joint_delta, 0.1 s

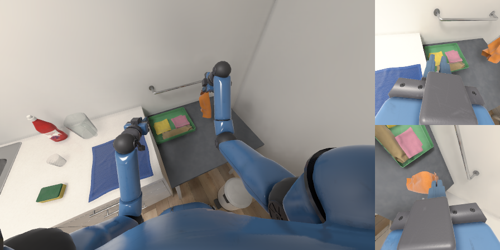R joints 4 43 95 8 -104 -86, 717 -231 1160, 55 9 -83, 83 -9 55, 2. L joints -9 3 137 -1 -77 1, 561 142 1128, 88 -12 -46, -14 -99 0, 16. Torso joints 711. Base. Head -10 52. Camera 104 -12 1630, 60 -11 -79, -17 -98 0

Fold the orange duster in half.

R499501500502499498501 B500500500
